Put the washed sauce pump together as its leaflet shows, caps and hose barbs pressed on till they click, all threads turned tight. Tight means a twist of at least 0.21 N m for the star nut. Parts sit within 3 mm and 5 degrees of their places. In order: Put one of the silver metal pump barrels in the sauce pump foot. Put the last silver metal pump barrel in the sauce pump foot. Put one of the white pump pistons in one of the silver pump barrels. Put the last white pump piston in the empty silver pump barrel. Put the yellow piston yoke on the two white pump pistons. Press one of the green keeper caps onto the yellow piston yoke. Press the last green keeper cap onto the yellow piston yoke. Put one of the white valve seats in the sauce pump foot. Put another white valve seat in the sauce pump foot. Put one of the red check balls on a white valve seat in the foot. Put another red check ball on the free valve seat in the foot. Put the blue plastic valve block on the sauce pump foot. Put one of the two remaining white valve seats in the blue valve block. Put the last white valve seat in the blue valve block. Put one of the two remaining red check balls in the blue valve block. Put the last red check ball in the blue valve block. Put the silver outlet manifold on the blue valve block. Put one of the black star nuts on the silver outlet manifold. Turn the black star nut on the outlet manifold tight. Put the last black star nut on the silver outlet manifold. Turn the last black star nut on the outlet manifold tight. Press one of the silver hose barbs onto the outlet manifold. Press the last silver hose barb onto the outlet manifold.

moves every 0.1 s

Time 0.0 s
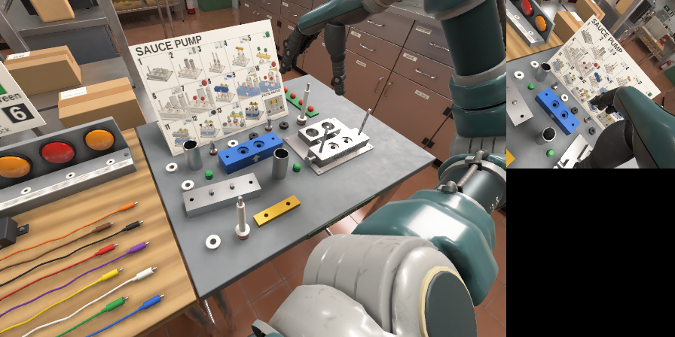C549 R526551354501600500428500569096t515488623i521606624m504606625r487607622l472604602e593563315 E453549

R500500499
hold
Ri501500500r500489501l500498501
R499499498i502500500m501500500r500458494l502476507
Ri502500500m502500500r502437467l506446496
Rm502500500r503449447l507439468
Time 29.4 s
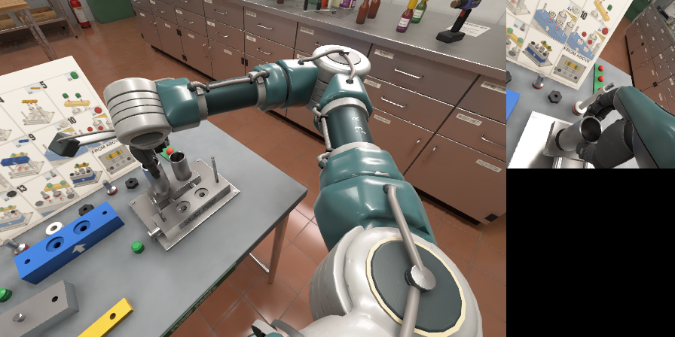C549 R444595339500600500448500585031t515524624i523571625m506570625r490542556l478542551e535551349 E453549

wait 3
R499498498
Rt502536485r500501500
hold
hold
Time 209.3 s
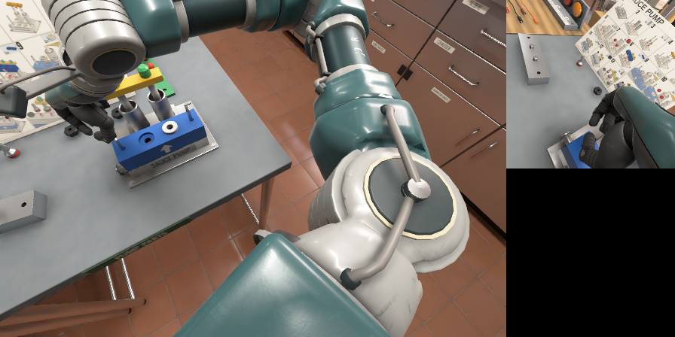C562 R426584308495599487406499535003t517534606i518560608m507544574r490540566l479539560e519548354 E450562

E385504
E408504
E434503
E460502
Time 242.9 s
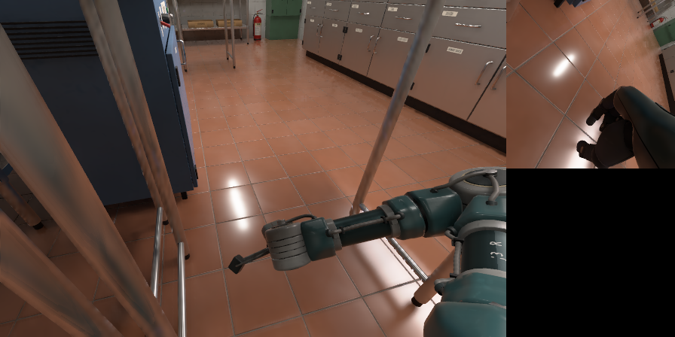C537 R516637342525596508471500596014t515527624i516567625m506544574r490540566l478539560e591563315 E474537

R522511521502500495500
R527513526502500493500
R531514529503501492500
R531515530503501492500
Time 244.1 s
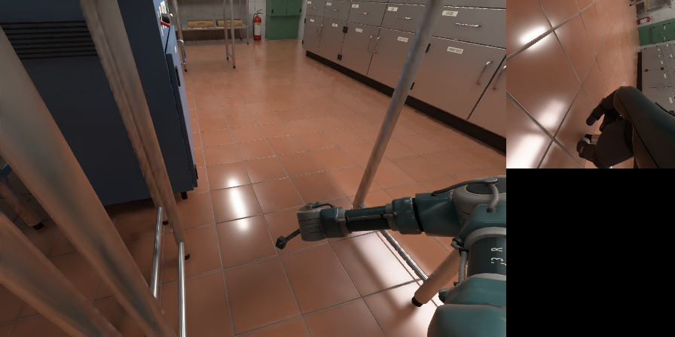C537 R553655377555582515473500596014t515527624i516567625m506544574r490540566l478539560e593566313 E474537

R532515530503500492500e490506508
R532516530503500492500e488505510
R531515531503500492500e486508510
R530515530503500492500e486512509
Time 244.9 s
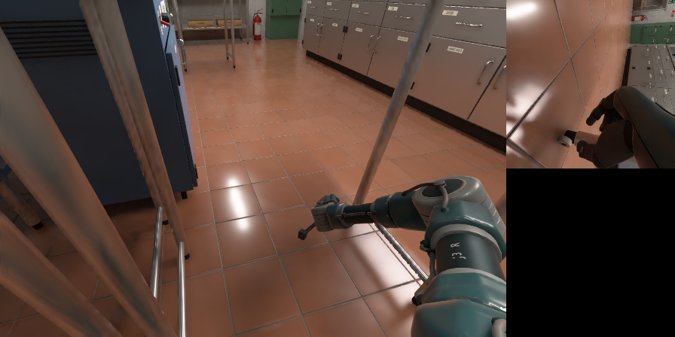C537 R577666399571568519473500596014t515527624i516567625m506544574r490540566l478539560e583572319 E474537

R505502506501500498500
hold
hold
hold
hold
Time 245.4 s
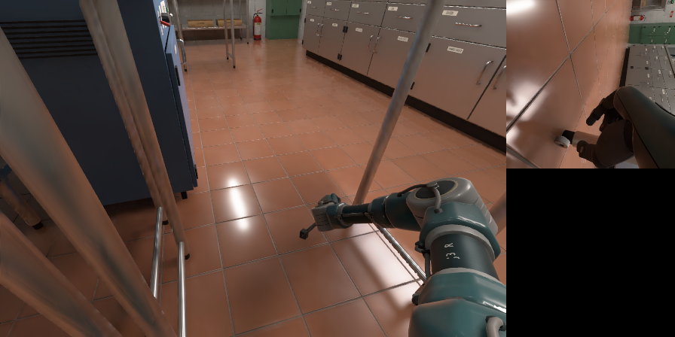C537 R578667401572567520473500596014t515527624i516567625m506544574r490540566l478539560e582573320 E474537

hold
R501499500
hold
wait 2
R505504501
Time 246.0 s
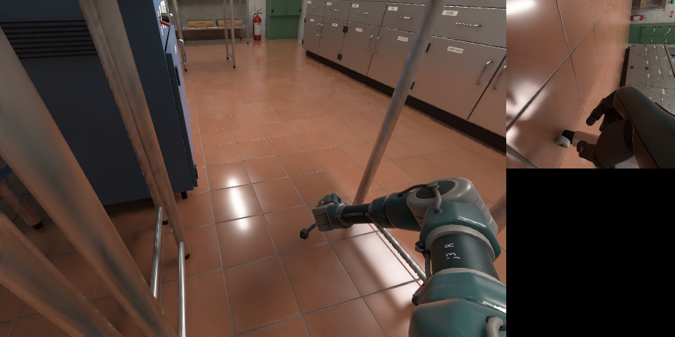C537 R578667401572567520473500596014t515527624i516567625m506544574r490540566l478539560e582573319 E474537

R511509503
R516514504
R517514505
R518516504
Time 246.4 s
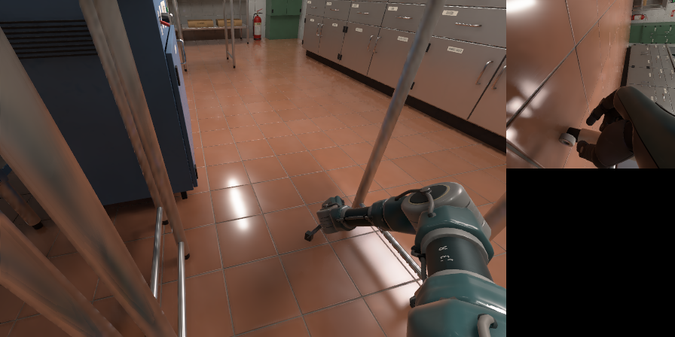C537 R584672403572567520473500596014t515527624i516567625m506544574r490540566l478539560e581577320 E474537

R518515504501500501500
R514512504
R511507503
R506503501
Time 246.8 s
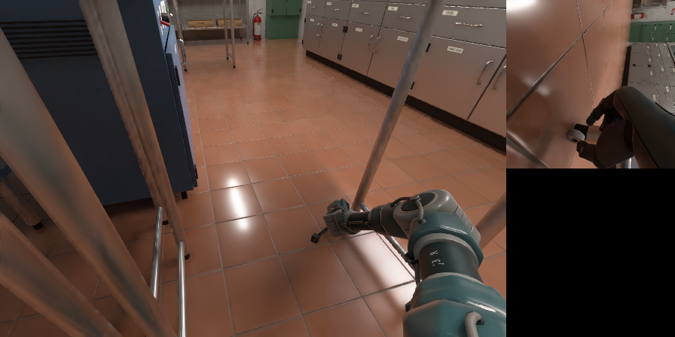C537 R590678404571567520473500596014t515527624i516567625m506544574r490540566l478539560e579581319 E474537

hold
hold
hold
R500500500
R502502500
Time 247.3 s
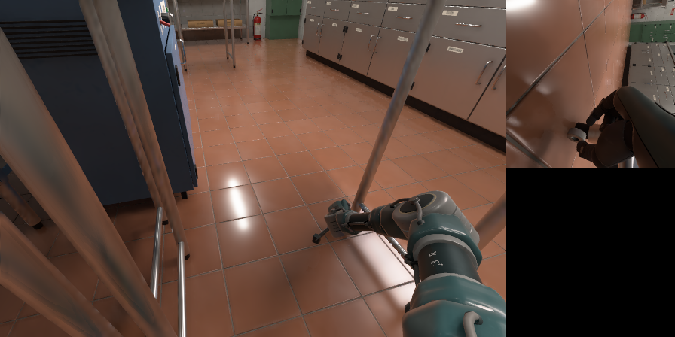C537 R590678405571567520473500596014t515527624i516567625m506544574r490540566l478539560e579581319 E474537

R503503501
R504504501
R503504501
R504504501
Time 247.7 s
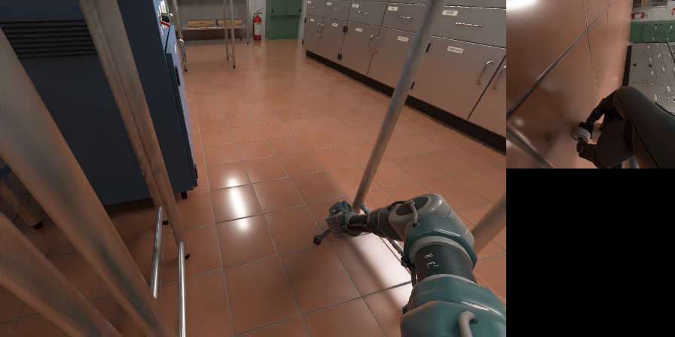C537 R592680405571567520473500596014t515527624i516567625m506544574r490540566l478539560e578583319 E474537

R504503501
R504503500
R504502500
R503502501
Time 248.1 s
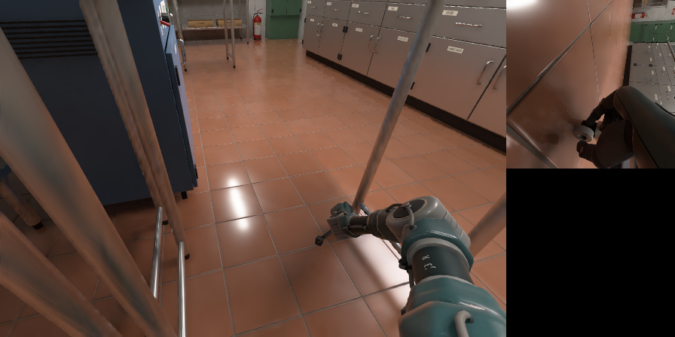C537 R594682405571567520473500596014t515527624i516567625m506544574r490540566l478539560e577585319 E474537

R503502501
R503502501
R503501500
hold
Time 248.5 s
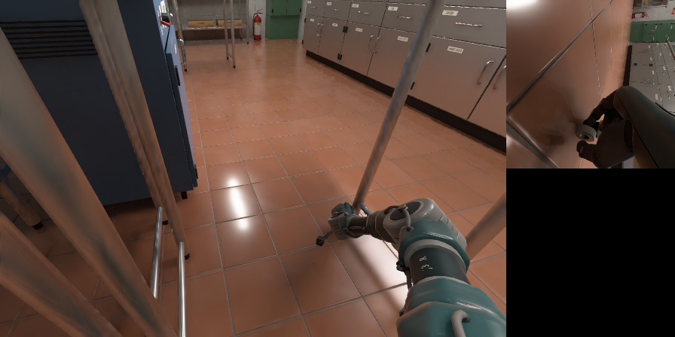C537 R595683406571567520473500596014t515527624i516567625m506544574r490540566l478539560e576586319 E474537

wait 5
R500498500
hold
hold
hold
hold
Rt500503500i500498500
Rt500505500i500496500
Rt500505500i500496500
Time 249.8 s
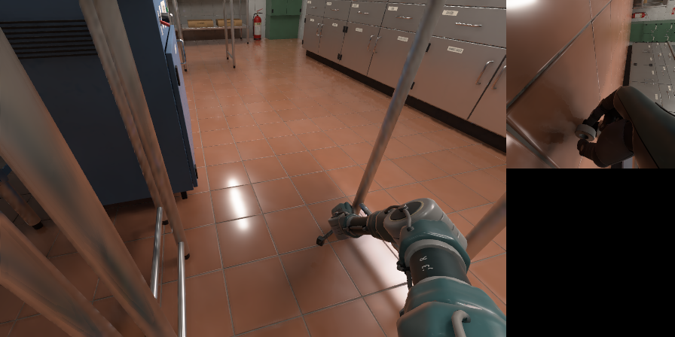C537 R595683406571567520473500596009t515530624i516565625m506544574r490540566l478539560e576586319 E474537

Rt500504500i500495500
Rt500504500i500495500
Rt499504500i500495500
Rt499504500i500495500
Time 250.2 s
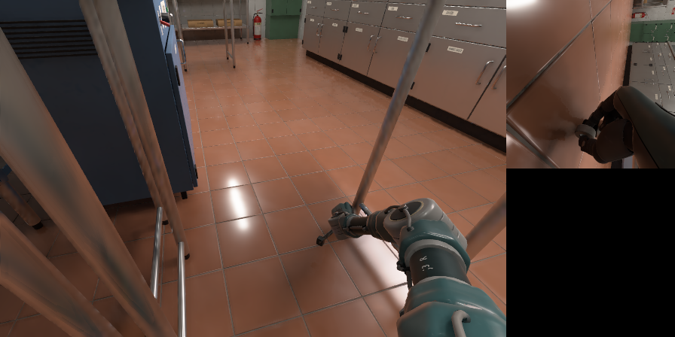C537 R595683406571567520473500596002t515534624i516560626m506544574r490540566l478539560e576586319 E474537

Rt500504500i501495500
Rt500501500
Rt501504498i501496498r500500499l501500499
Rt501508497i501492497m500500497r500500497l501500497
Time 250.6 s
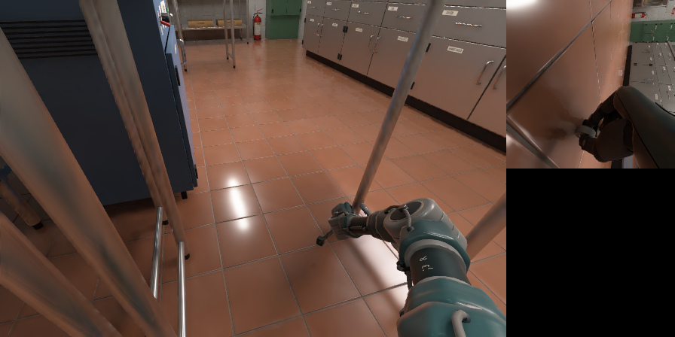C537 R595683406571567520473500596000t515536624i516556625m506544574r490540566l479539559e576586319 E474537

Rt501509497
Rm500500497r500500497l501500497
Rm500500497r500500497l501500497
R500498500m500500497r500500497
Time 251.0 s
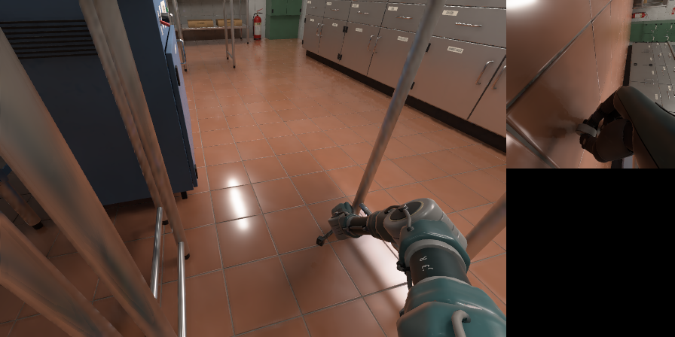C537 R595683406571567520473500596000t515537624i516555625m506544570r490540561l479539555e576586319 E474537

R496492499m500500497r500500497l500500498e500493502
R491485497m500500497r500500497l500500498
R485479496
R480478495m500500497r500501498l500501498
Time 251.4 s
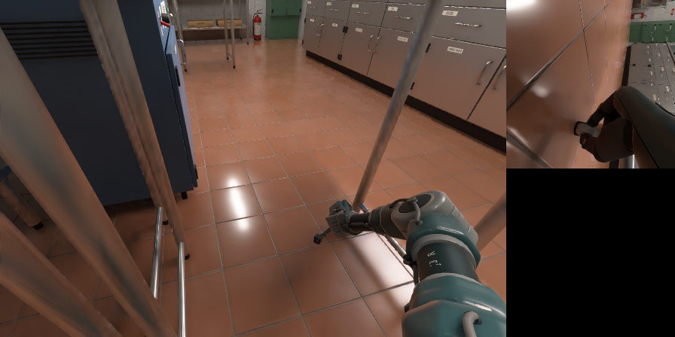C537 R591678404571567520473499596000t515537624i516555625m507544567r491540558l479539553e579581320 E474537

R478478495
R479479494m500500497
R484484495r499501499l500501499
R490488497
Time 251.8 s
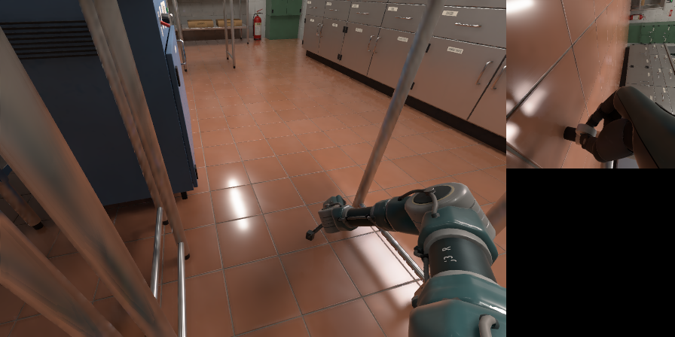C537 R583670402571567520473499596000t515537624i516555625m507544564r490541557l479541551e582576319 E474537

R495494498499500499500
Rm500501499r500502499l500501500
R499499500
hold
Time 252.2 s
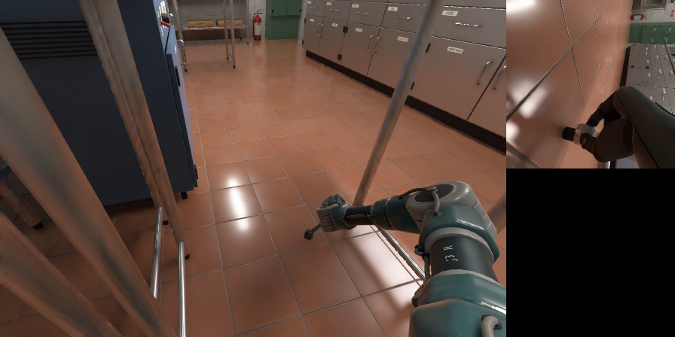C537 R582669402572567520473500596000t515537624i516555625m507545563r490543556l478542551e582575319 E474537

hold
hold
R493493497
R485486494500500501500
R476478490500500502500e506487499
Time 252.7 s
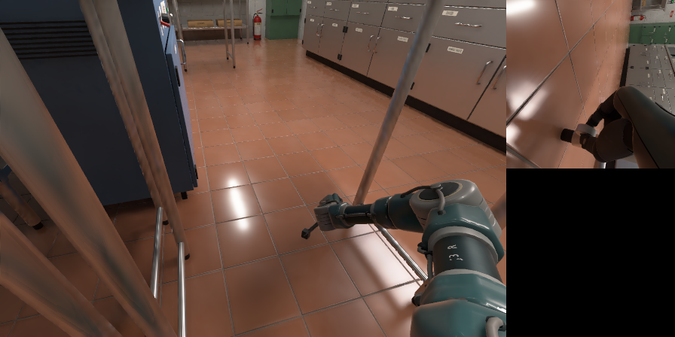C537 R578666401571567520473500596000t515537624i516555625m507545563r490543556l478542551e583574319 E474537

R471475485499500503500e507485498
R465474479499500505500e509485496
R464476474498500507500
R464480469497500509500
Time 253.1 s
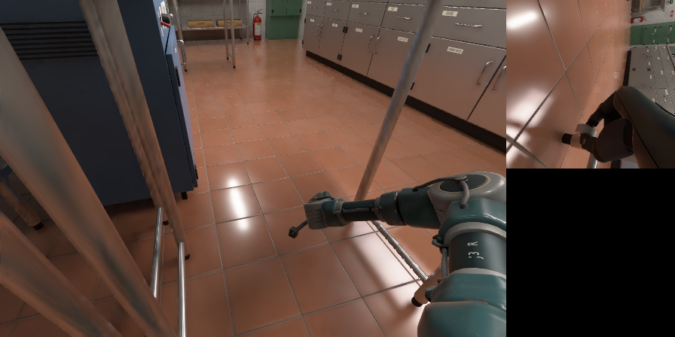C537 R566658393567572519473499596000t515537624i516555625m507545563r490543556l478542551e587568317 E474537

R465481467497500510500
R465483465497500511500
R465484464497500511500
R466484464496500512500
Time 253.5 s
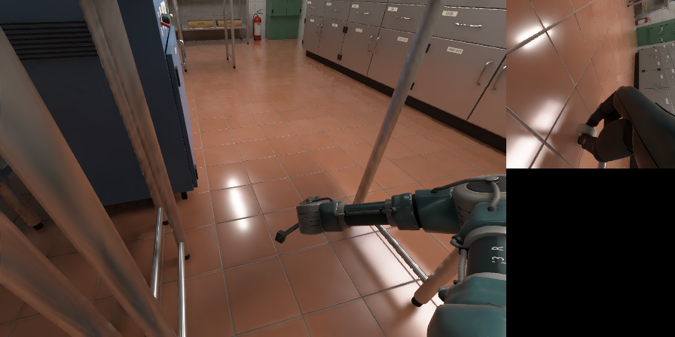C537 R551652379555582516473499596000t515537624i516555625m507545563r490543556l478542551e593565313 E474537

R466484465496500512500e506493495
R466485464496500511500
R466484464497501511500
R466485464497501511500
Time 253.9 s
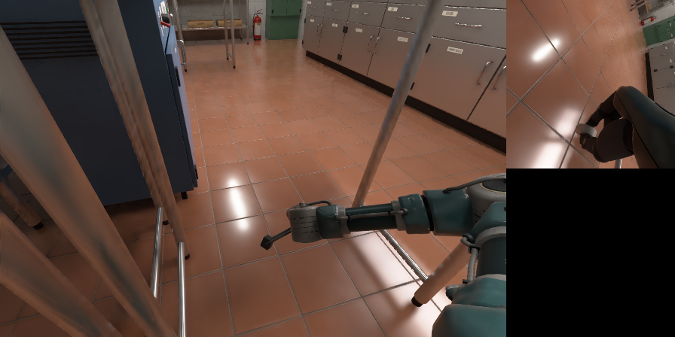C537 R535644363539591512473499596000t515537624i516555625m507545563r490543556l478542551e595563311 E474537

R465485464496500512500
R466485465496499511500
R467485466497500511500
R471487470497500510500e495499504
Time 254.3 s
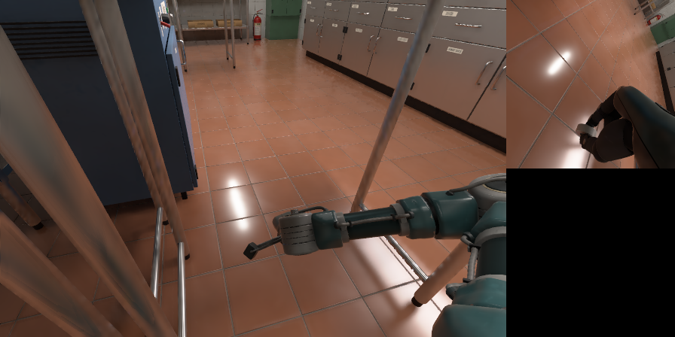C537 R521639349524597507473499596000t515537624i516555625m507545563r490543556l478542551e595563311 E474537

R476490475497500508500e495497505
R482492482498500506500
R488495487499500504500
R494497493
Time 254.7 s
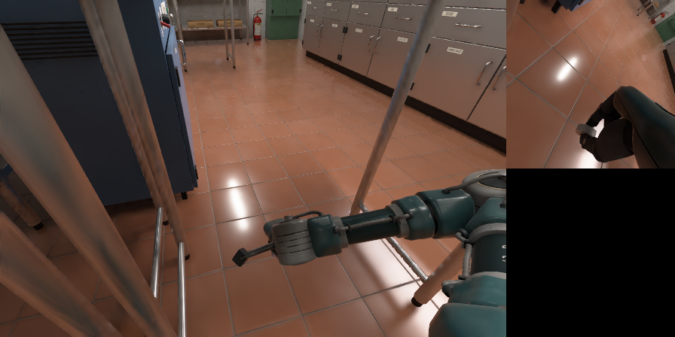C537 R515637342517598505473500596000t515537624i516555625m507545563r490543556l478542551e593563313 E474537

hold
hold
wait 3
R499500500
hold
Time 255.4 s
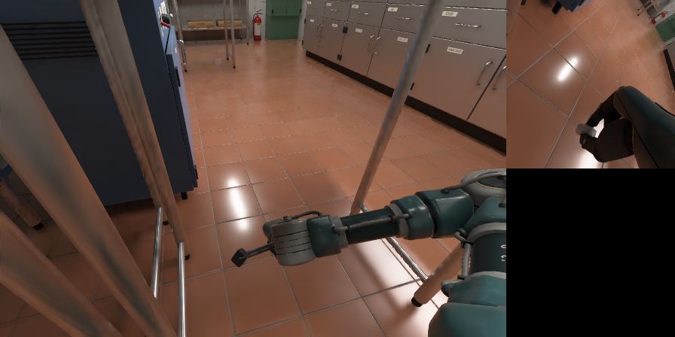C537 R514637342517598505473500596000t515537624i516555625m507545563r490543556l478542551e593563313 E474537

hold
R500500500
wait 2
B497500500
B489500500
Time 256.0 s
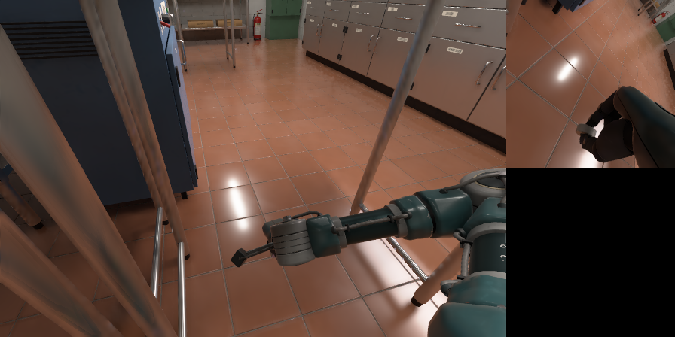C537 R514637341517598505473500596000t515537624i516555625m507545563r490543556l478542551e593563313 E474537

B477500500
B464500500
B452500499
B443500499
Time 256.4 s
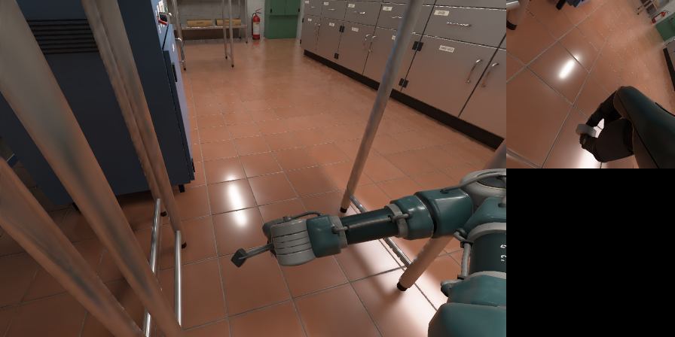C537 R514637341517598505473500596000t515537624i516555625m507545563r490543556l478542551e592563315 E474537

B437500499
B433500500
B430500500
B430500500
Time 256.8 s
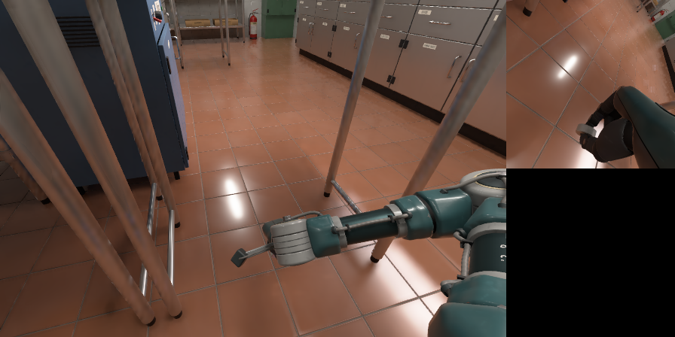C537 R514637342517598505473500596000t515537624i516555625m507545563r490543556l478542551e593563313 E474537

B433500499
B438500499
B445500500
B453500500
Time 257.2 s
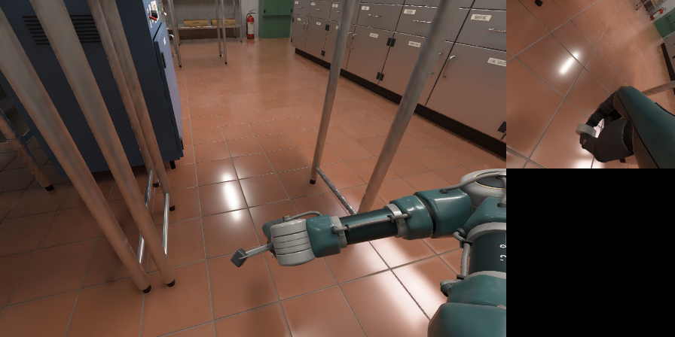C537 R514637342517598505473500596000t515537624i516555625m507545563r490543556l478542551e592563315 E474537

B464500500
B476500500
B489500500
R500500500
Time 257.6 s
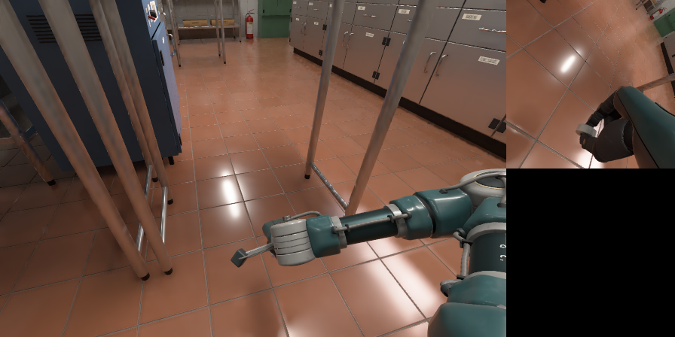C537 R514637342517598505473500596000t515537624i516555625m507545563r490543556l478542551e593563313 E474537

hold
hold
hold
hold
hold
